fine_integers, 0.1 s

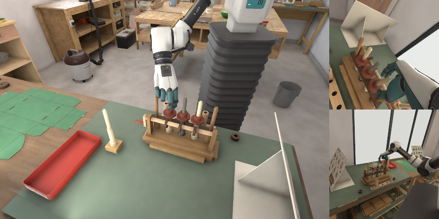R 523 -413 211, 0 0 -100, 98 19 0, 37, tips 15 21 124, 23 72 125, 6 73 125, -10 40 66, -21 39 59. Base. Camera 1037 -431 607, -76 0 -65, -1 100 1
52263,-41293,21115,-19969,-24234,20,3683,1536,2088,12428,2349,7246,12524,597,7296,12537,-983,4028,6573,-2101,3938,5931,0,0,0

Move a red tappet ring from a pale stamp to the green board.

52279,-41249,20658,-19996,-24235,12,3662,1548,2096,12430,2346,7237,12524,595,7312,12542,-989,4019,6551,-2099,3970,5922,-2,-2,3
